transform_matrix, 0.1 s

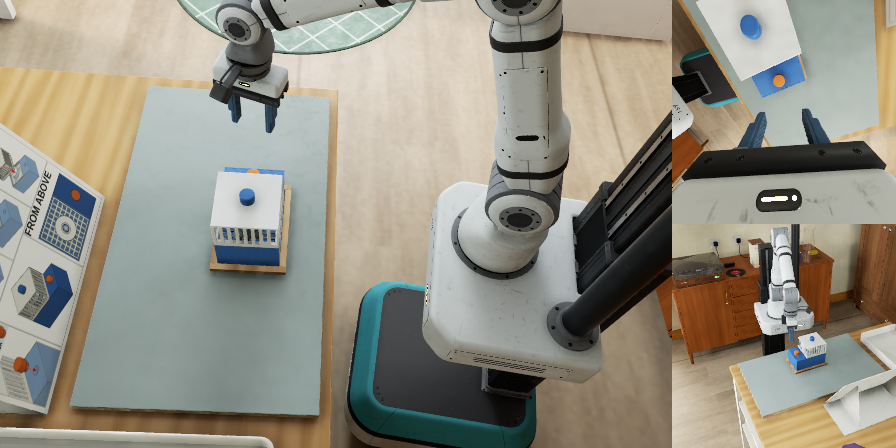R 526 -61 1023, 0 0 -100, 99 -17 0, 51. Base. Camera 339 610 1816, 2 -53 -85, -99 -15 7
matrix: 0.172 0.985 0.001 0.526 0.985 -0.172 -0.002 -0.061 -0.001 0.002 -1.000 1.023; gripper: 0.051
base: 0.000 0.000 0.000

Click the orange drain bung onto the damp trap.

matrix: 0.172 0.985 0.000 0.527 0.985 -0.172 -0.003 -0.068 -0.003 0.001 -1.000 1.030
